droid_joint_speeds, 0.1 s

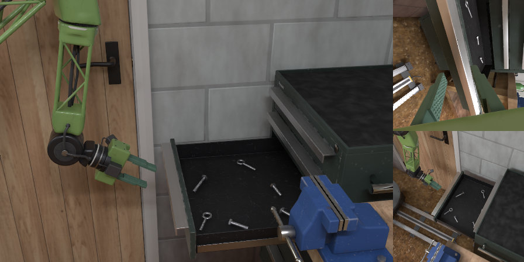R joints -10 50 143 19 -72 95, 760 49 84, 85 -17 -50, 49 -10 87, 46. Torso joints 484. Base. Camera 522 -969 761, 31 83 -46, 94 -34 0

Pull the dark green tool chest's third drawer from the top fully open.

done
